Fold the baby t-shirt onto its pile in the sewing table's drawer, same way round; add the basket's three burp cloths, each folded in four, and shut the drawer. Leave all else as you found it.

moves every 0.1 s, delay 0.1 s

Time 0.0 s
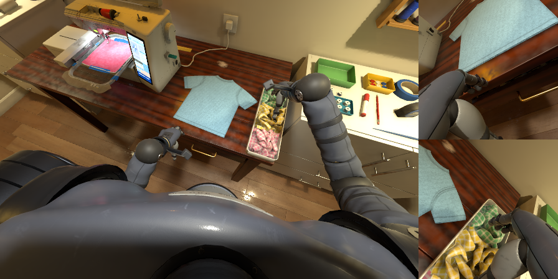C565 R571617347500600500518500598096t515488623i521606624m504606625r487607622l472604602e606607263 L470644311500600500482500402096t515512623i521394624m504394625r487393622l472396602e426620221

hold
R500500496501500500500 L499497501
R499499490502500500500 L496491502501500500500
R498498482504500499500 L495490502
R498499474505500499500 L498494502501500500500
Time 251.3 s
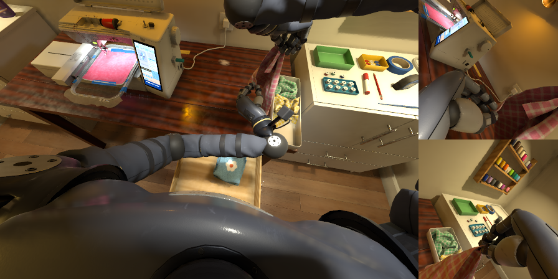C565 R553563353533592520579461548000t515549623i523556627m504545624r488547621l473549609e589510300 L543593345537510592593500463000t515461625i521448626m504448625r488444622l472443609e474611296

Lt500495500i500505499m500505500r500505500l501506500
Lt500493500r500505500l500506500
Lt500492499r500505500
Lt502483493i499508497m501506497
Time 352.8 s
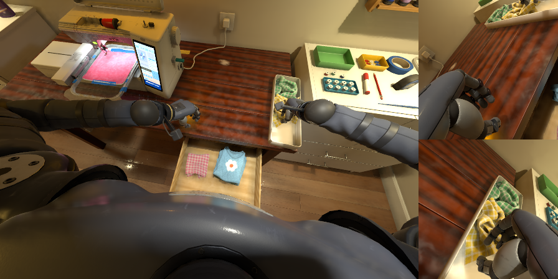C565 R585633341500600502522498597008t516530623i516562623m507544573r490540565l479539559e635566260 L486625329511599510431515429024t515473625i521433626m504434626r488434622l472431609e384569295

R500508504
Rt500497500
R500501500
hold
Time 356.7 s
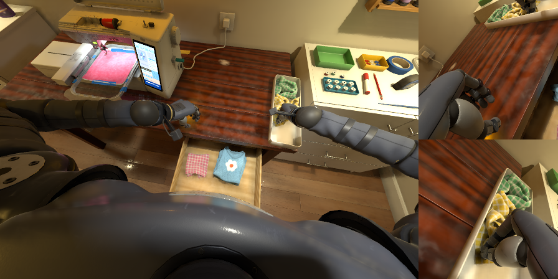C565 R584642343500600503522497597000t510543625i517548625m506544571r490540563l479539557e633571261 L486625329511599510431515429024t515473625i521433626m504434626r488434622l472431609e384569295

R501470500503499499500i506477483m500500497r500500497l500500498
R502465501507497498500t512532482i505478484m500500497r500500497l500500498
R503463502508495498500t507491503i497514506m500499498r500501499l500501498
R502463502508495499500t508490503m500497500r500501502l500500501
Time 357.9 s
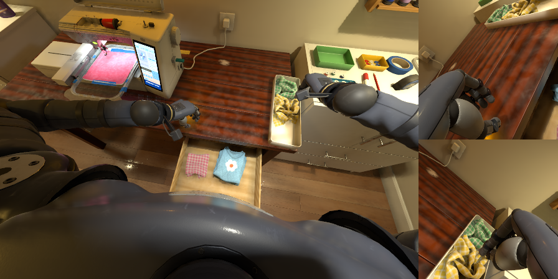C565 R587603347502596529508471595000t507548621i519542623m506543573r490541565l479539559e640557251 L486625329511599510431515429024t515473625i521433626m504434626r488434622l472431609e384569296

R500500500500500500500t505495502i500509503
hold
hold
Ri500508503
Rt504496502i501508503
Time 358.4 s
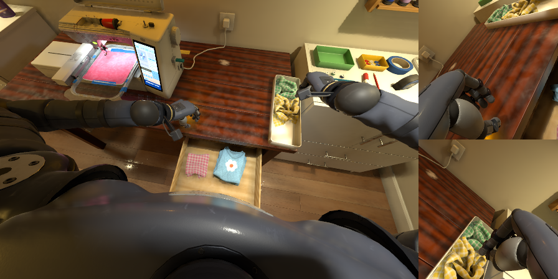C565 R587603347502596530507470595000t508547621i519542623m506543574r490541566l479539559e640557251 L486625329511599510431515429024t515473625i521433626m504434626r488434622l472431609e384569295

Ri501508503
hold
Rt503496501
Ri501506502
Ri501505502
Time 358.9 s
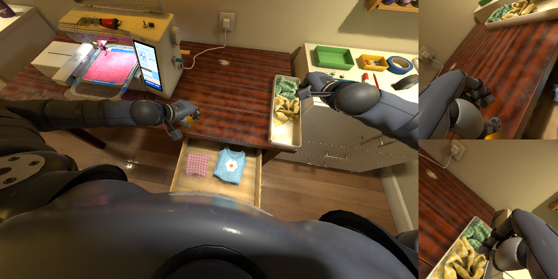C565 R587603347502596530507470595000t509546622i520546624m506543574r490541566l479539559e640557251 L486625329511599510431515429024t515473625i521433626m504434626r488434622l472431609e384569295

Rt503498501i501503501
Rt502502500i500499500m500500498r500500499l500500499
Ri501498499m500500497r500500498l500500498
Rt501499500i500502500m500500499
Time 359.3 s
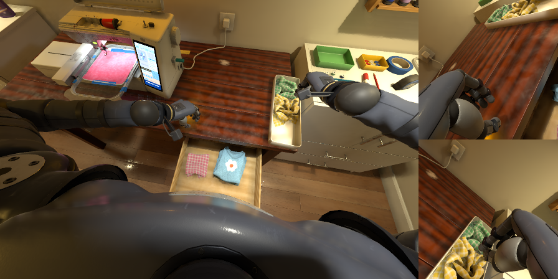C565 R587603347502596530507470595000t510545622i521549625m506543573r490541565l479539559e640557251 L486625329511599510431515429024t515473625i521433626m504434626r488434622l472431609e384569295

Rt499486503i500518504m500500514
Rt501467504i503540504m499515539
Rt503457502i504548500m499547549r500500502l500500501
Rt504458497i504540495m501556535l500500502
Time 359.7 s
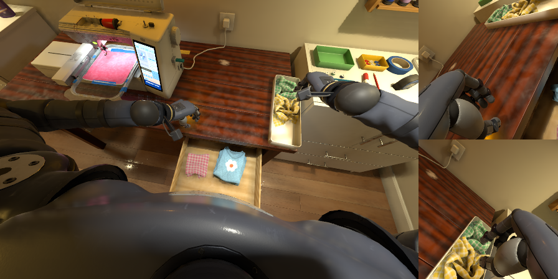C565 R587603347502596530507470595024t510523626i523574629m505549602r490541564l479539557e640557251 L486625329511599510431515429024t515473625i521433626m504434626r488434622l472431609e384569295

Rt503473496
Ri501513496m501520500
Rt501495499i500507498m500510500
hold
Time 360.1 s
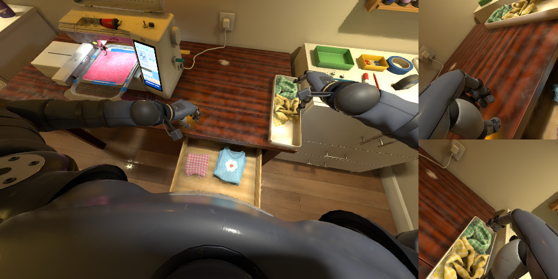C565 R587603347502596530507470595096t514489623i525601626m506601625r490541566l479539559e640557251 L486625329511599510431515429024t515473625i521433626m504434626r488434622l472431609e384569295

R499501500t500513501i499495500m500489500
R499504499499501500500t500517502i499488501m500488500
R499508499497501500500t501514501i499488500m500489500
R499512499496502501500t501512500i499490500m500488500
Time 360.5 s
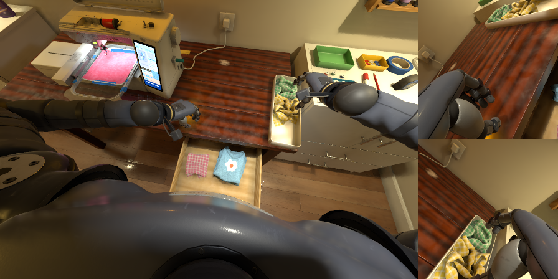C565 R587604347503596528508471596078t514501625i524594626m506594625r490541566l479539559e640557251 L486625329511599510431515429024t515473625i521433626m504434626r488434622l472431609e384569295

R499515498496502501500t501511500i500490500m500488500
R498518497495503501500t500511500i500489500m500488500
R497520498494503501500t500511500i500490500m500488500
R498521498494503500500t500509500i500489500m500488500
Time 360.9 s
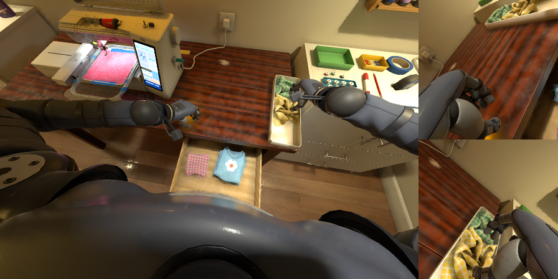C565 R586611345502598521512479597051t515514625i524581626m506580626r490541566l479539559e639559253 L486625329511599510431515429024t515473625i521433626m504434626r488434622l472431609e384569296

R498521498494503500500t500509500i500488500m500495500
R498521499494503501500t500502500i500494500m500494500
R498521499494503501500t500503500i500496500
R498522498495502501500t500502499i500497499m500498499e496505508
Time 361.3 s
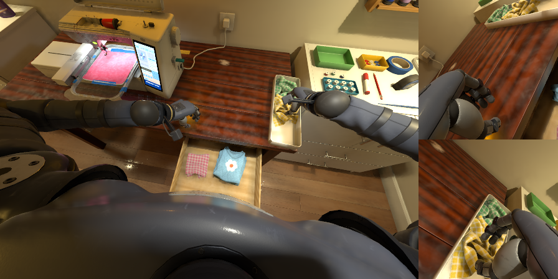C565 R585621345502599512517488598032t515523625i524570626m506570626r490541566l479539559e637563257 L486625329511599510431515429024t515473625i521433626m504434626r488434622l472431609e384569295

R499522498496502501500t501511497i499493498m500496498r500500498l500500499e496505507
R499520499497502500500t500502500i500498500m500499500r500499500l500500501e496507506
R499519499497501500500t500505499i500498499m500496499r500500499l500500499e496507505
R499517500497501501500t499496501i501503501m500502501r500500501l500500501e497505505
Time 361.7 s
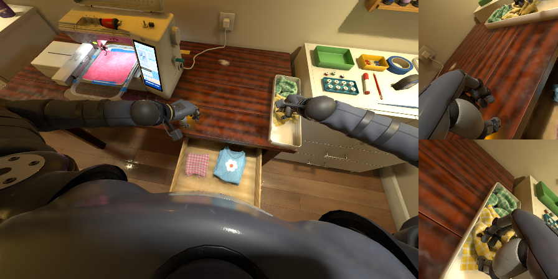C565 R584630344501600505520494598022t515528624i523565625m506566625r491540565l479539559e636565260 L486625329511599510431515429024t515473625i521433626m504434626r488434622l472431609e384569295

R499514500
R500510500498501500500t500497501
R500506499i500501500
hold
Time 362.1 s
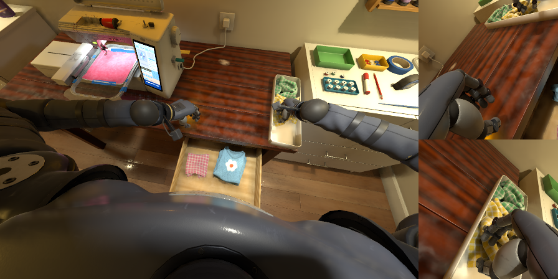C565 R584636343501600502521498598027t515526624i524567625m506568625r491540566l478539560e634567262 L486625329511599510431515429024t515473625i521433626m504434626r488434622l472431609e384569295

R500500500
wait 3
R500501500
R500503500
R500506500
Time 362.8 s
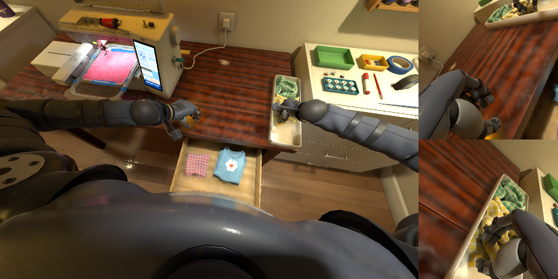C565 R584637343501600502521498598027t515526624i524568625m506568625r490540566l478539560e634568262 L486625329511599510431515429024t515473625i521433626m504434626r488434622l472431609e384569296

R500507500
R500509499
R500510499
R500510500
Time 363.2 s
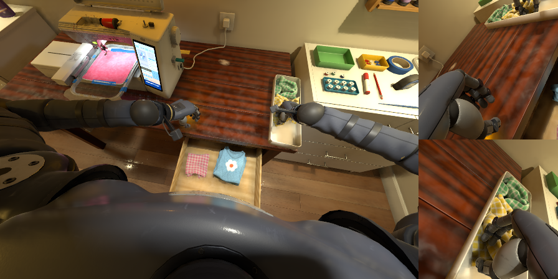C565 R584640343501600502521498598027t515526624i524568625m506568625r490540566l478539560e634569262 L486625329511599510431515429024t515473625i521433626m504434626r488434622l472431609e384569295

R500508500
R500506500
R500504500
hold
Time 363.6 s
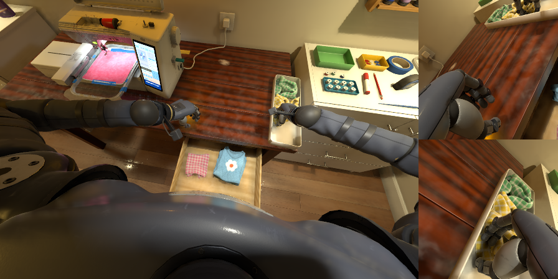C565 R584643344501600502521498598027t515526624i524568625m506568625r490540566l478539560e633571263 L486625329511599510431515429024t515473625i521433626m504434626r488434622l472431609e384569296

hold
R499503499502500500500
R499504499504500500500
Rm501501501
R500504499
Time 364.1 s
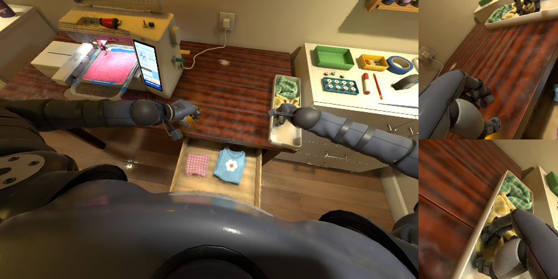C565 R584643344501600506521494598027t514526624i524568625m506568625r490540566l478539560e633571262 L486625329511599510431515429024t515473625i521433626m504434626r488434622l472431609e384569296

hold
hold
Rt501503500i500496500m500496500
Rt501504500i500495500m500495500
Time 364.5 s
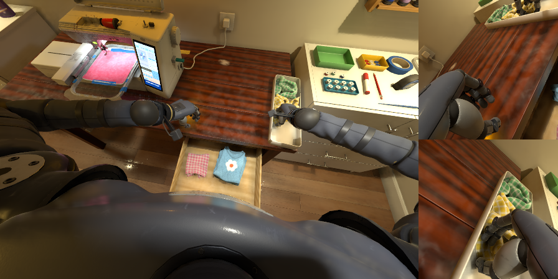C565 R584643344501600506521494598026t514526624i524568625m507568625r490540566l478539560e633572262 L486625329511599510431515429024t515473625i521433626m504434626r488434622l472431609e384569296

Ri500495500
Rt500504500i500495500m500495500
Ri500495500
Rt500503500i500495500m500496500
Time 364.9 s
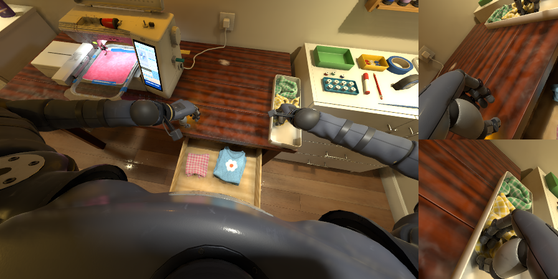C565 R584643344501600506521494598015t515531624i524561625m507561625r490540566l478539560e633572262 L486625329511599510431515429024t515473625i521433626m504434626r488434622l472431609e384569296

Rt500503501i500495500m500496501
Rt500503501i500495500m500496501
Rt500504500i500494500m500496500
Rt500506500i500494500m500495500
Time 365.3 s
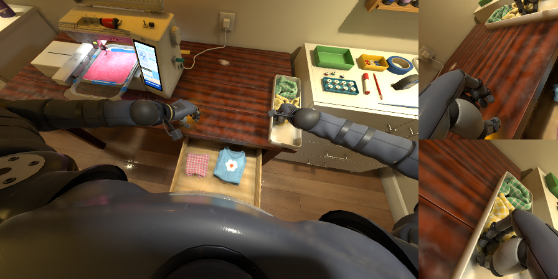C565 R584643344501600506521494598007t515534625i524555626m507556625r490540566l478539560e633572262 L486625329511599510431515429024t515473625i521433626m504434626r488434622l472431609e384569296

Rt500507499i499494499m500495500
Rt500506500i499494499m500496501
Rt500506500m500496501
Rt501506500m500496501
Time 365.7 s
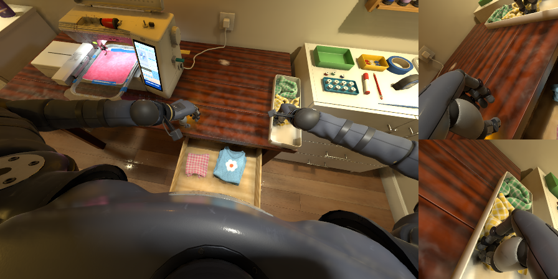C565 R584643344501600506521494598000t514539625i524549625m507551625r490540566l478539560e633572262 L486625329511599510431515429024t515473625i521433626m504434626r488434622l472431609e384569296

Rt501507499m500496500
Rt502510496i499496498m499497498
Rt503525489i496490495m498491494r500500498l501500498
Rt505537480i494485492m498485490r500500497
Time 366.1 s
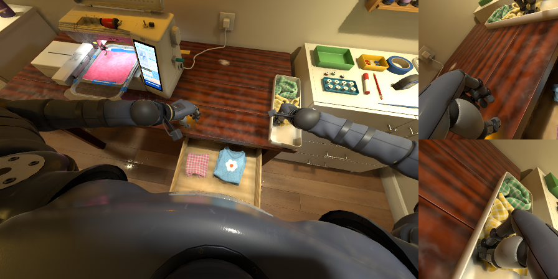C565 R584643344501600506521494598000t514541625i523546624m506548624r490540566l478539560e633572262 L486625329511599510431515429024t515473625i521433626m504434626r488434622l472431609e384569296

Rt507539479i494484492m499484490l501500497
Rr500500497
Rt506534480r499500497l500500497
hold
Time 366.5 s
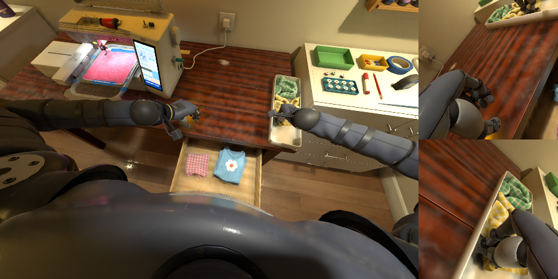C565 R584643344501600506521494598000t515547624i524545624m506547624r491540562l479539557e633572262 L486625329511599510431515429024t515473625i521433626m504434626r488434622l472431609e384569296

Ri494485492r500500497l500500498
Rl500501498
Rr500501497l500501498
Rl500501498
R501499500l500501498
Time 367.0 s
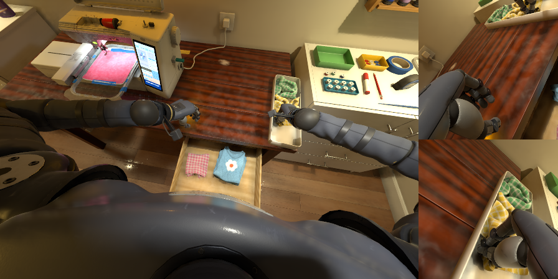C565 R584643344501600506521494598000t514547624i523545624m506547624r490541558l478540553e633572262 L486625329511599510431515429024t515473625i521433626m504434626r488434622l472431609e384569296

R501494500r500501499
R502487500l500501499
R503481500r500501499
R502475501502499499500r499501499
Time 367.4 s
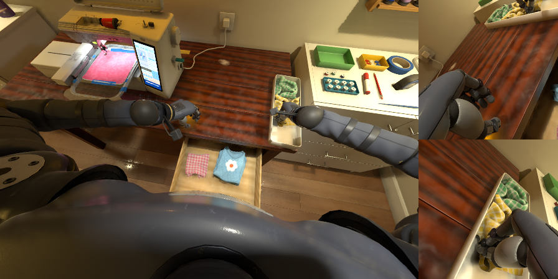C565 R585639343501600506521494598000t514547624i523545624m506547624r490542556l478542551e634570261 L486625329511599510431515429024t515473625i521433626m504434626r488434622l472431609e384569295

R502472502504497499500r499501499
R502471502505496499500e507485492
R502471502506497499500r500501500
R502474502506497499500t501497501i501504501m501503501r500500501
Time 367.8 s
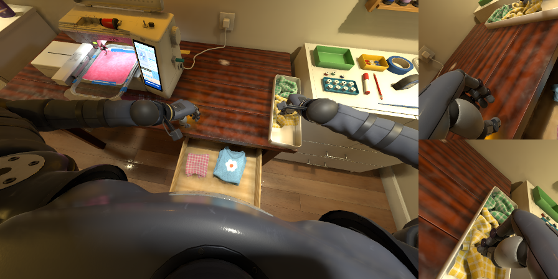C565 R586627344502599512517488598000t514547624i523545624m506547624r489543556l478542551e636565258 L486625329511599510431515429024t515473625i521433626m504434626r488434622l472431609e384569295

R501479502505497499500i501505502r500499504l501498503
R501485502503498499500t501499500i500502500m500501500r500498506l501498505
R500490501502499500500t502517493i497493497m499492496r500499502l501499502
R500494501t502516493m499493497r500501497l500501498
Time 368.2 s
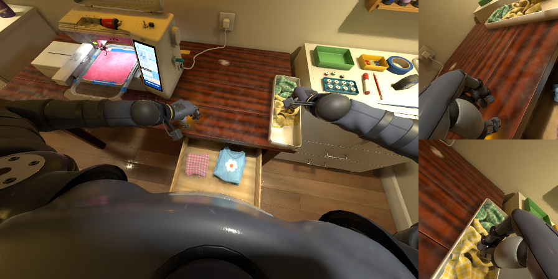C565 R586619346503598519513481597000t515545624i524549625m506550625r490541561l479540555e638562256 L486625329511599510431515429024t515473625i521433626m504434626r488434622l472431609e384569296

Rt502512495i498495498m499495498r500501497l501501498
Rt502502498i500499499m500499499r500501497l500501498
Rt501498499i501501500m500501500r500501498
Rt501499499r500500501l500500501
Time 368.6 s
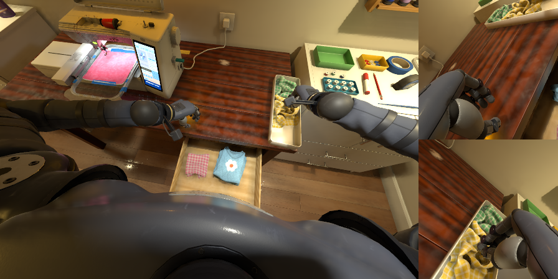C565 R586617346502598519513480597000t515546623i524550625m505550625r490542557l478541552e638562255 L486625329511599510431515429024t515473625i521433626m504434626r488434622l472431609e384569295

Rm499500500r500499502
Rt500498500i501504501m499502501
Rt500487503i503517504m500510504r500495506l501500502
Rt499465504i501538503m501533506r499499533l503494517
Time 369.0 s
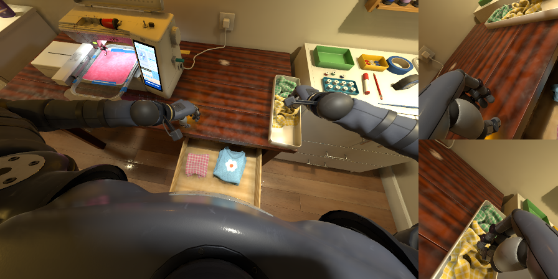C565 R586618346502598519513480597000t516544623i526553626m504551625r490541559l478541553e638562255 L486625329511599510431515429024t515473625i521433626m504434626r488434622l472431609e384569295

Rt501456502i498545498m500548502r497531559l501506543
Rt500456497i498533496m499544497r495565553l495541551
Ri496515497r499558528l492564531
Rt500487497i496510497m499510497r500533504l494554505
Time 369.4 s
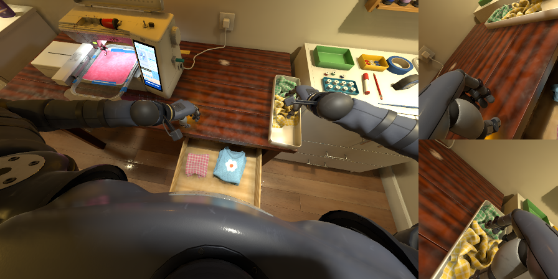C565 R586618346502598519513481597091t515494625i525599627m504602628r486583623l477562607e638562255 L486625329511599510431515429024t515473625i521433626m504434626r488434622l472431609e384569295

Rr501513498l497526493
Rt500501500i498500500m500498499r500504498l499501500
R501501499500498500500t500510502i499489501m501489500r500493499l500490504
R501502499500497500500t500513502i500488501m501488500r500489500l500489504
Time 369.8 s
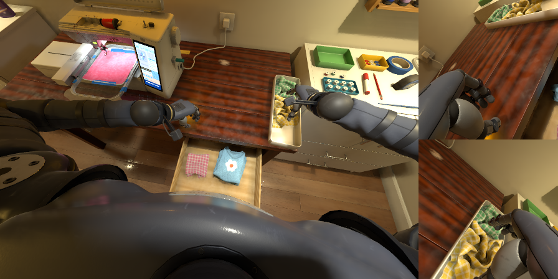C565 R586618346502598519512480597096t515489623i521603625m504605626r487602622l472597606e638562255 L486625329511599510431515429024t515473625i521433626m504434626r488434622l472431609e384569295

R501503499499495500500t500515501i500489500m500489500r500489500l500491502
R501504500499493499500t499511500i500491500m500489500r500489500l500492501
R502504500499492499500t499510500i500490500m500489500r500489500
R502506499498490500500t500509500i500491500m500489500r500495500
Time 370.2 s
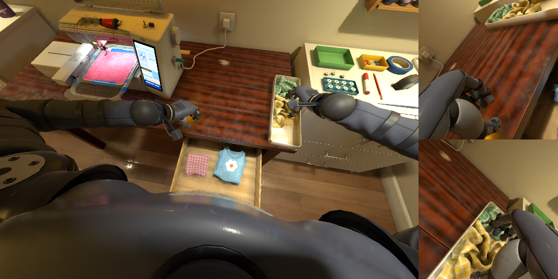C565 R586619346502598518504482598068t515505625i521587626m504589626r487587622l473584609e639561254 L486625329511599510431515429024t515473625i521433626m504434626r488434622l472431609e384569295

R502507498497489500500i500499500m500499500r500498500l500502500
R502506499497489499500t500498500i500500499m500499500r500499500l500500499
R502506499498488499500t500500499i500498499m500498499r500498500l500499500
R502507499498488499500t501514498i500490499m500493499
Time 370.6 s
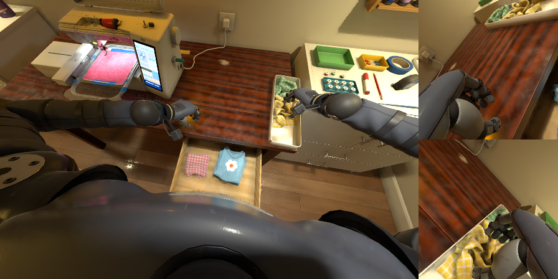C565 R587622345500599514487486598058t515511625i521583625m504584626r487583622l473583609e639560252 L486625329511599510431515429024t515473625i521433626m504434626r488434622l472431609e384569296

R502507499498489500500t500503500i500498501m500497500
R502507499497489500500i500501500
R502507498497489499500
R501506499498488499500
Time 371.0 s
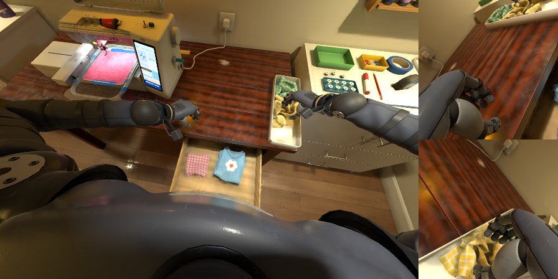C565 R588625344498599510469490595050t515515625i521579625m504580625r487581622l472583609e640558252 L486625329511599510431515429024t515473625i521433626m504434626r488434622l472431609e384569295

R502506499498488500500i500501500e500493504
R502506499497489500500
R502506499497489499500
R501507499498488499500
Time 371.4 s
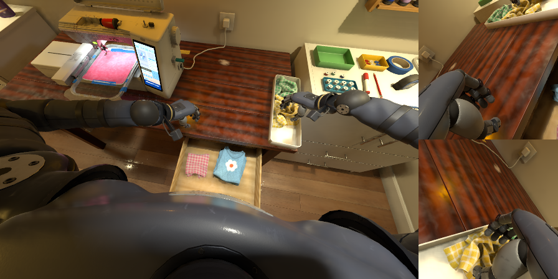C565 R589628344498600506453494588051t515514625i521580625m504580625r487581622l472583609e639556254 L486625329511599510431515429024t515473625i521433626m504434626r488434622l472431609e384569296

R502506499498490499500
R502505499498492500500
R501504499499493500500
R500503499499495500500
